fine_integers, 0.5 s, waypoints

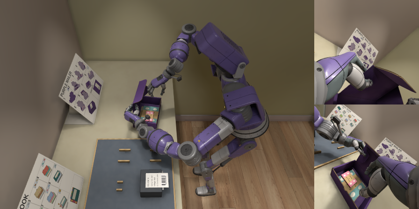R 444 -116 1023, 6 5 -100, 96 28 8, 47, tips 15 16 125, 21 77 125, 4 78 125, -13 78 122. L 590 -29 1010, -5 -99 -14, -100 6 -6, 3, tips 16 -28 124, 23 -46 124, 3 -46 124, -12 -47 120. Base. Camera 447 903 2048, 0 -67 -74, -100 -1 1
44386,-11589,102272,18689,24993,1257,4699,1461,1565,12462,2143,7743,12534,392,7784,12515,-1258,7809,12150,59040,-2889,100985,12397,-13813,11448,257,1601,-2834,12390,2314,-4577,12405,340,-4605,12442,-1241,-4668,12048,0,0,0

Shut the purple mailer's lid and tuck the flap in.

45232,-10804,109990,22791,20959,2553,4649,1451,1570,12465,2148,7762,12536,396,7749,12550,-1256,7826,12152,59032,-2957,100878,12507,-13752,11476,0,1520,-4690,11810,2009,-3732,11997,508,-3899,12031,-1141,-4566,12047,-3,30,2
